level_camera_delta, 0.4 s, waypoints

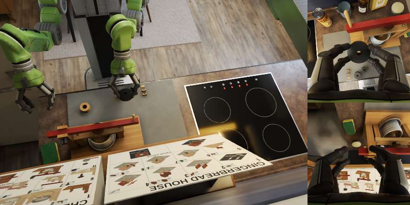R -363 776 305, 14 81 -57, 97 0 24, 50, tips 18 -33 147, 18 33 147, -18 33 147, -18 -33 146. L -46 780 377, 8 83 -56, -100 7 -3, 40, tips 18 29 146, 18 -28 146, -18 -27 146, -18 28 146. Base. Camera 1057, 8 91 40, 100 -9 0

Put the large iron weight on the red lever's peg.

R500501500500500500501t500500500i500500500m500500500r500500500 L527452451514492505485t500493498i500512497m500510497r500489497 B500500500
